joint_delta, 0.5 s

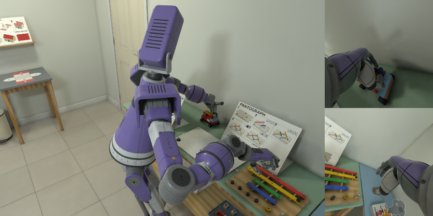R joints 13 75 -14 130 -163 52 -122, 457 -317 291, 40 -9 -91, 92 4 40, 42, tips 15 18 124, 24 75 125, 6 76 125, -10 40 66. L joints 52 51 -60 64 23 -58 106, 519 493 65, 20 -3 -98, -32 -95 -4, 14, tips 17 -26 106, 17 -66 108, 7 -43 74, -10 -40 66. Torso joints 518. Base. Camera -37 -983 981, 9 87 -48, 99 -11 -1

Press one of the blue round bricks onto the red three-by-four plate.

R499501500500500500501499t500500500i500500500r500500500 L502517507532507479496499t500499501i500500500m500500500r500499499 B500500500
